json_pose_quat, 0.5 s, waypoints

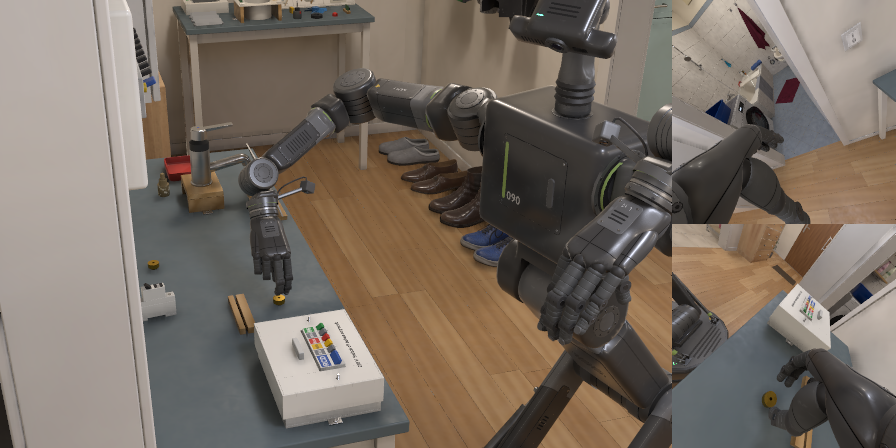R 375 -386 52, 0 0 -100, 26 97 0, 37, tips 15 21 125, 24 73 126, 7 73 125, -10 40 66, -21 39 59. L 408 444 447, 0 0 -100, -100 0 0, 96, tips 15 12 123, 21 -106 124, 4 -106 125, -13 -107 122, -28 -104 102. Base. Camera 1104 1034 991, -47 -76 -45, -86 52 1
{"right": {"position": [0.375, -0.386, 0.052], "rotation": [0.002, 0.129, 0.992, 0.001], "gripper": 0.037, "thumb": [0.015, 0.021, 0.125], "index": [0.024, 0.073, 0.126], "middle": [0.007, 0.073, 0.125], "ring": [-0.010, 0.040, 0.066], "little": [-0.021, 0.039, 0.059]}, "left": {"position": [0.408, 0.444, 0.447], "rotation": [0.002, 0.707, -0.707, 0.000], "gripper": 0.096, "thumb": [0.015, 0.012, 0.123], "index": [0.021, -0.106, 0.124], "middle": [0.004, -0.106, 0.125], "ring": [-0.013, -0.107, 0.122], "little": [-0.028, -0.104, 0.102]}, "base": [0.000, 0.000, 0.000]}

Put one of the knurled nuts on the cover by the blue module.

{"right": {"position": [0.376, -0.386, 0.016], "rotation": [0.000, 0.128, 0.992, -0.002], "ring": [-0.010, 0.040, 0.065]}, "left": {"position": [0.409, 0.444, 0.447]}}
